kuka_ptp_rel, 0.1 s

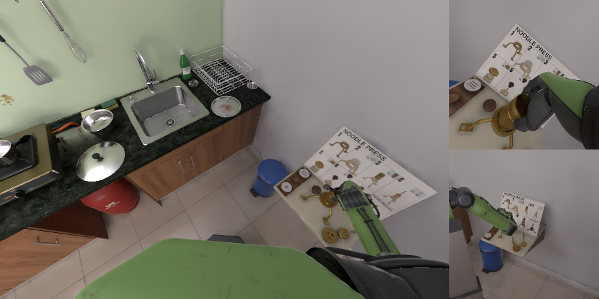R joints -16 40 91 -52 65, 387 -485 183, 4 -9 -100, 69 -71 9, 50, tips 15 14 124, 24 79 125, 6 79 125, -10 40 64. Torso joints 936. Base. Camera 119 5 918, 53 4 -84, 7 -100 0

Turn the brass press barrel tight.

PTP_REL {A1 2.22, A2 -1.14, A3 -0.59, A4 -5.21, A5 3.40}
GRIP(35.2)
SET_thumb({thumb_x -0.5, thumb_y -4.0, thumb_z 1.8})
SET_ring({ring_x 0.0, ring_y 0.0, ring_z -1.0})
